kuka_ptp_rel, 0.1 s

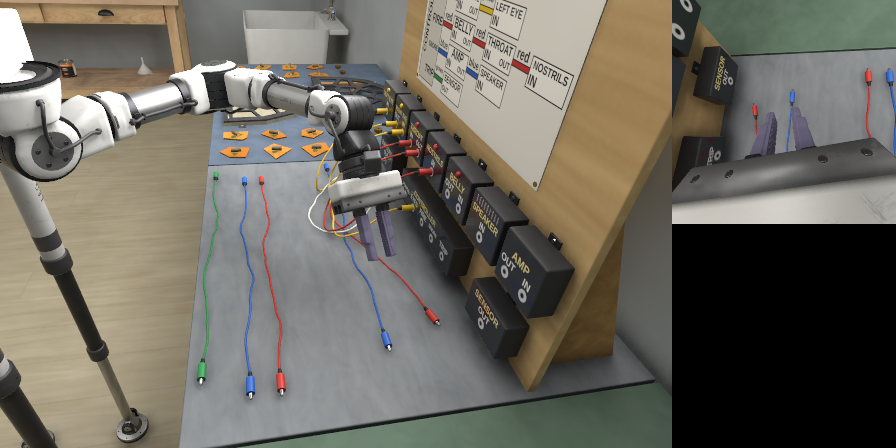R joints -46 91 83 104 -105 -58 20, 766 -193 134, 16 -62 -77, -97 -24 0, 22. Torso joints 625. Base. Camera 574 -711 574, 18 79 -58, 98 -19 5

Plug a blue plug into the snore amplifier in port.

PTP_REL {A1 2.67, A2 -1.08, A3 0.52, A4 -2.30, A5 -0.57, A6 -0.66, A7 3.19}
SET_torso({t1 -2.6})
